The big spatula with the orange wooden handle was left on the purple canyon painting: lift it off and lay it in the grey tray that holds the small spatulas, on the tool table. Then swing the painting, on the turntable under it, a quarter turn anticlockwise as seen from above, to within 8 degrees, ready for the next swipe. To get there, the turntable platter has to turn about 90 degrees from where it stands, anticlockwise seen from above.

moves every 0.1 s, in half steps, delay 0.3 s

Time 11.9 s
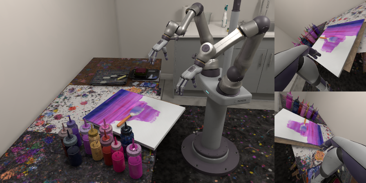C531 R531655612500600500412500452106t516488636i528615637m506616638r482616634 L564666527500600500588500548105t517512636i528385637m506384638r482384634

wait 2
Lr501510502
Lr504541499
Lr506569479
Lr505568459
Lr503540464
Lr501515480
Lr500505490
Lr500503491
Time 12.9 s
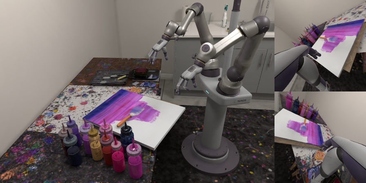C531 R531655612500600500412500452106t516488636i528615637m505616638r482616634 L564666527500600500588500548105t517512636i528385637m506384638r489460607

Lr500502493
Rr501490502
Rr504459498
Rr506431479
Rr505432459
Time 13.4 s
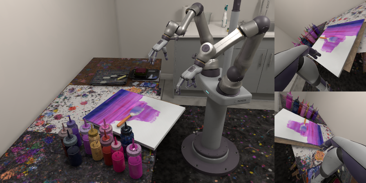C531 R531655612500600500412500452106t516488636i528615637m506616638r483614634 L564666527500600500588500548105t517512636i528385637m505384638r489469589

Rr503460465
Rr501484475
Rr500495488
Rr500497492
R499500502499498498500t500506501i499494501m500494500 L496500499500502500500t500494501i499506501m500506500
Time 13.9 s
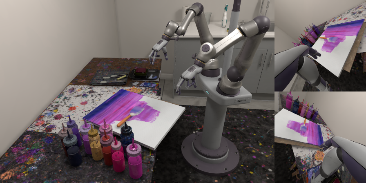C531 R531655612500600500412500452106t516488636i528615637m506616638r489535598 L564666527500600500588500548105t517512636i528385637m506384638r489469588

R496500507499494496500t500511501i499489501m500488500 L487502497499506498500t500489501i499511501m500512500
R491502513498488494500t500512501i499488500m500488500 L474504495499510498500t500488501i499512500m500512500
R487502520495482491500t500512500i499490499m500488500 L461504492497516497500t500488500i499510500m500512500
R481504528494476485500t500512500i499490500m500488500 L445506490495524495500t500488500i499510500m500512500
R475504538491468482500t500511500i499488500m500488500 L430508488495530495500t500489500i499511500m500512500
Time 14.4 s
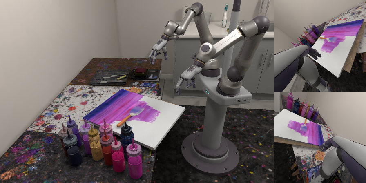C531 R530655613502600500414502449095t517496637i528606639m506607638r489531588 L562667527501600500589499545094t517504637i528394638m505393638r489469588

R472506543488460480500t500512500i499488500m500488500 L417512484493534496500t500488500i499510500m500512500
R470504548486456479500t500501500i500501500m500499500 L408512482491538496500t500489500i499510500m500512500
R466506551483454478500t500509499i500497500m500495499r500500498 L403514479491542496500t500490500i499510500m500505500
R467506553480452479500t500501500i500497500m500497500r500501500 L403514481489542497500t500498500i500505500m500505500
R468506550478456481500t500504500i500496500m500495500r500500501 L406518482488540501500t500498500i500504500m500503500
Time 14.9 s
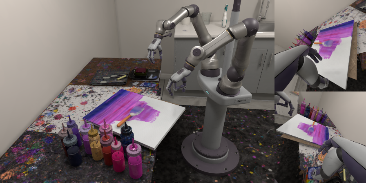C531 R525656622518598494432508427059t517514637i526589638m506589638r489531588 L545669524505600494598497521059t517486637i526410638m505412638r489469588

R470506548476460482500t500502500m500499500r500500501 L405520480487542504500t500498499i500503499
R474506542479468483500t501516498i499493499m500493498r500499497 L407520480487540506500t501488498i499508498m500506498r500501496
R479508537484474486500t500501500i500497500m500499500r500500499 L405522480488540510500t500498500i500502500m500502500r500500499
R488506524489482489500t500506499i500495499m500496499r500499498 L412522481489538511500i500498500m500499500r500500501
R490506517492488492500t499493501i500502500m500503501r500500502 L412526481491534513500
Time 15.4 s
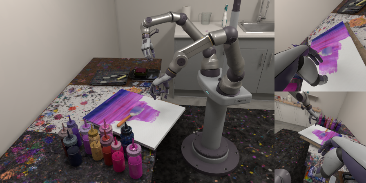C531 R516657635539591485469498405048t517521636i526586638m505584637r489531588 L516674518500598483598496480040t517477636i525421637m505420638r489469588

R495504512 L414526480491528513500i500498500
R499502502499498498500 L418524481492522515500t500501500
R500500500 L425524483494516514500
L434522485495510514500
L445518488497506511500
